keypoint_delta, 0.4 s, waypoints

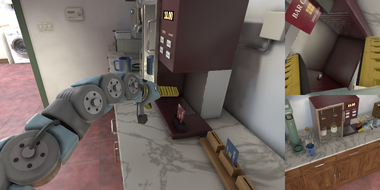R 77 309 565, 60 51 62, -76 59 25, 92. Base. Camera 433, 0 46 89, 100 0 0

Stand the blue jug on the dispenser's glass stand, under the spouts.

R404524551534473412572454508 B500500500
